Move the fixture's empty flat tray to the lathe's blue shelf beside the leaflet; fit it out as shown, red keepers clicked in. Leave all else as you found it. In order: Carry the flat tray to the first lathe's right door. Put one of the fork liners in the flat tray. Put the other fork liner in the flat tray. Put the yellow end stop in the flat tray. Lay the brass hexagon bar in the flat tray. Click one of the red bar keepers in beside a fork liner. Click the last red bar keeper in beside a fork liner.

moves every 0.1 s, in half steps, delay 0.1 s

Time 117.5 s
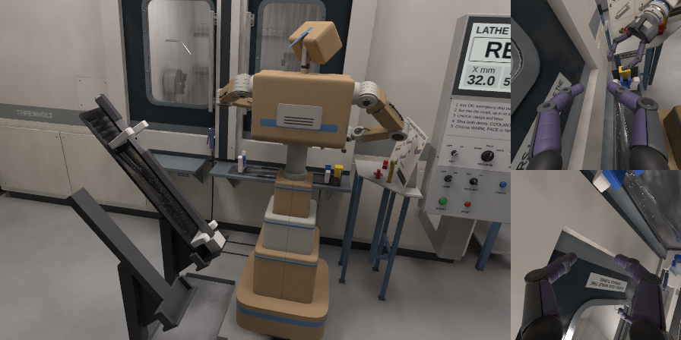C524 R616658722479556581412525460059t500462646i500537646e679605633 L570632738593537509499526404036t500527646i500474647e459588701

R475482506506558528500 L556478508474474472500
R478484504505552524500 L549480509476476475500
R482486503504544519500 L539484508482480479500
R485488504505532514500 L528490504488486487500
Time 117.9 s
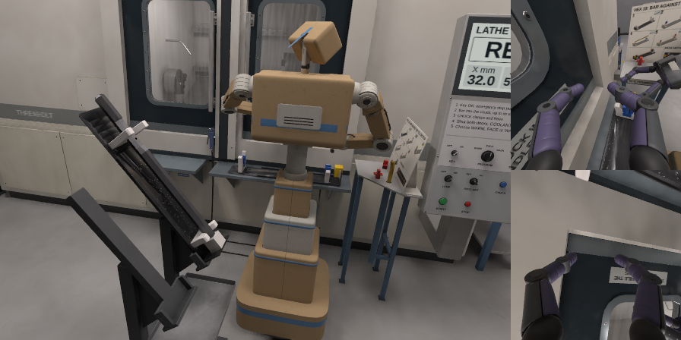C524 R612655724501551586400505498059t500462646i500537646e663619635 L581627741596522520519506402036t500527646i500474647e466596699

R490492503503522508500 L518492501491490492500
R494494502 L509494498496494495500
R497496500502504499500
R499496498
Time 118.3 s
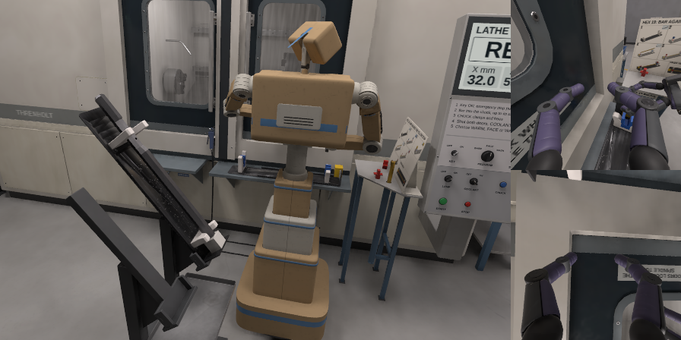C524 R611654725510551586401499512059t500462646i500537646e652624637 L585626741595517525525499403036t500527646i500474647e469601698

L500498497
hold
hold
R497496500
L501498494
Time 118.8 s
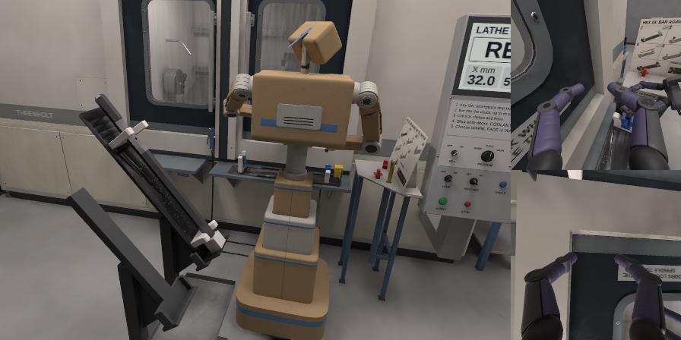C524 R611654725510550586401500512059t500462646i500537646e651625637 L585626741595517525525500403036t500527646i500474647e469601698

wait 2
L500496497
hold
B500500498
B499500490
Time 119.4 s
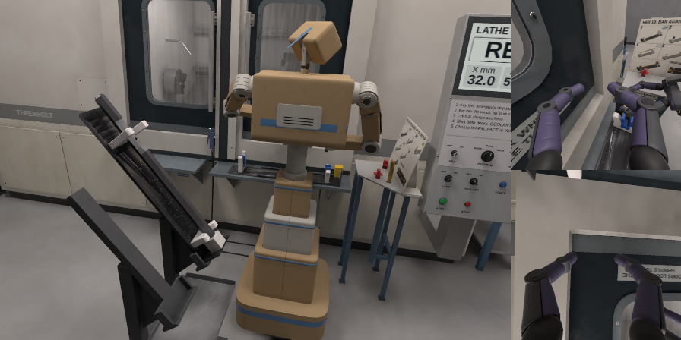C524 R611654725511550586401500512059t500462646i500537646e651625637 L585626741595517525525500403036t500527646i500474647e469601698

B497500480
B496499469
B496499459
B494500450
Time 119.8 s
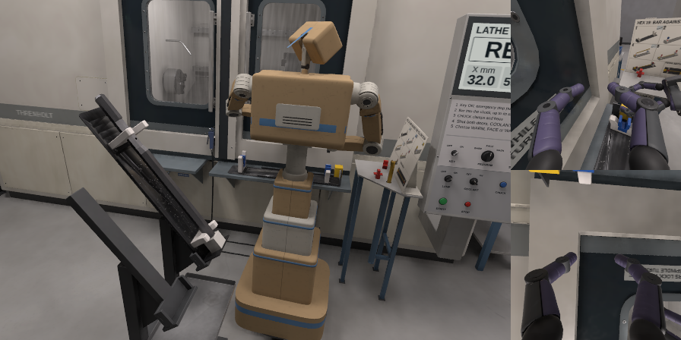C524 R616654721515550585402500518059t500462646i500537646e652625631 L592626738597517519520500402036t500527646i500474647e474601701

B493500441
B492500434
B492500427
B491500424
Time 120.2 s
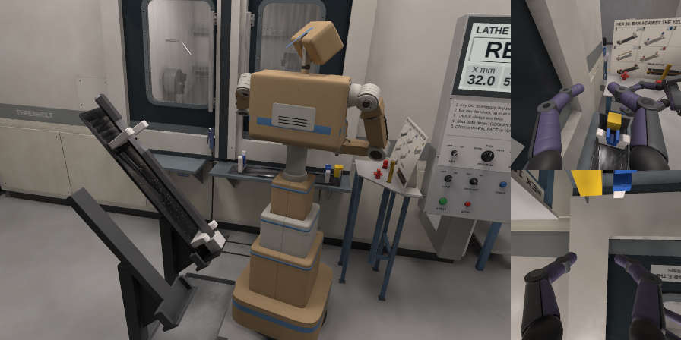C524 R632654706529550581406500534059t500462646i500537646e651625612 L611626728598517503503500400036t500527646i500474647e488601711

B491500420
B491500419
B491500419
B490500421
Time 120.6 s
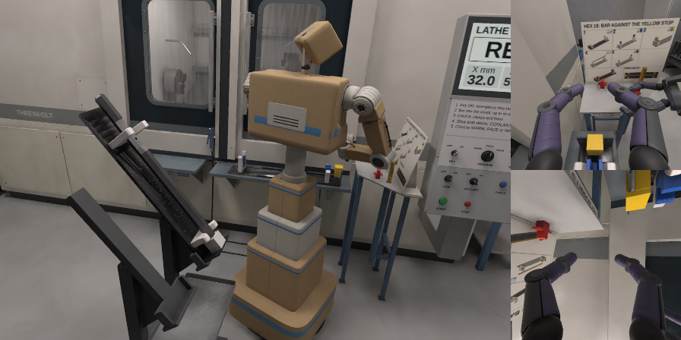C524 R649654682547550572416500555059t500462646i500537646e646625586 L633626708596517480479500402036t500527646i500474647e510601721

B491500423
B492500427
B492500434
B493500442
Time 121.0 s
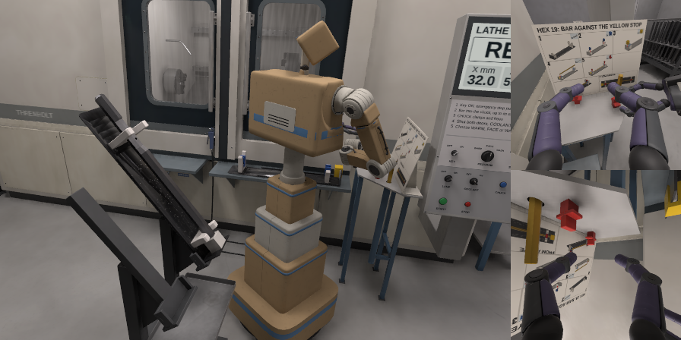C524 R660654656563550560431500572059t500462646i500537646e635625563 L650626684589517458458500409036t500527646i500474647e533601725

R497496500 B494500448
B495500457
B496500467
B497500479
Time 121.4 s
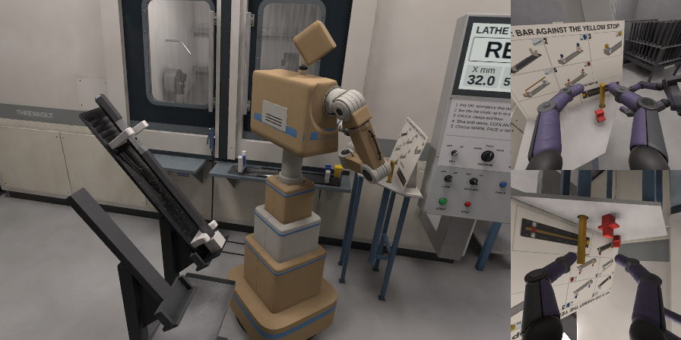C524 R663654637571550549443500582059t500462646i500537646e625625549 L659626666582517445444500417036t500527646i500474647e549601725

B499500490
hold
hold
hold
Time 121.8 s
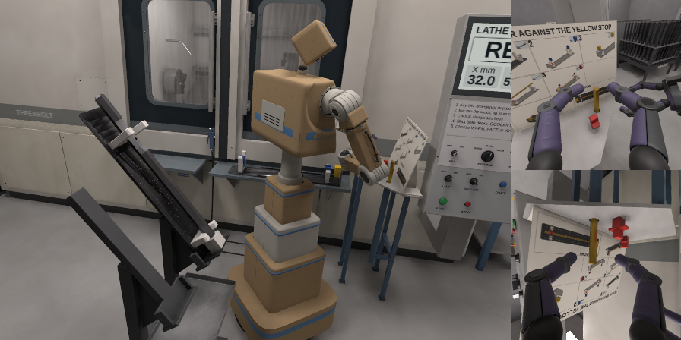C524 R664654632573550546447500584059t500462646i500537646e622625545 L660626662579517442441500419036t500527646i500474647e554601724

hold
R500500500t500508500i500492500
R504504502502500499500t500512500i500488500
R511508504502500496500t500512500i500488500
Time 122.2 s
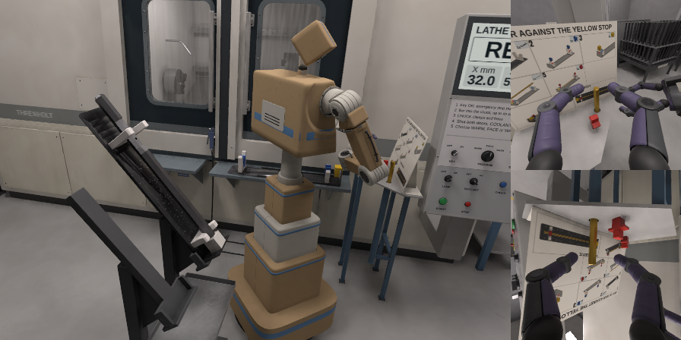C524 R664654632573550546447500585051t500466646i500534646e622625545 L660626662580517442441500419036t500527646i500474647e553601724

R515512506504500495500t500502500i500497500
R517516510504500495500t500510497i500485496
R517518510504502495500t500502499i500496499
R518518511504502495500t500511497i500484495
